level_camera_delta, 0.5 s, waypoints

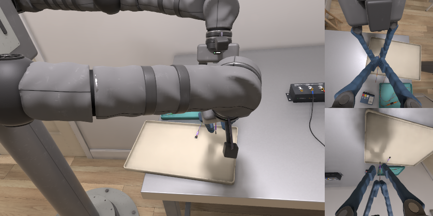R 76 450 476, -3 84 54, -100 2 -9, 20. L 77 415 501, -13 87 -48, -96 0 27, 0. Camera 548, -10 61 78, 99 15 0

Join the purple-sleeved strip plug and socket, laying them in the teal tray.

R499501500501512496500 L499500499500493500500
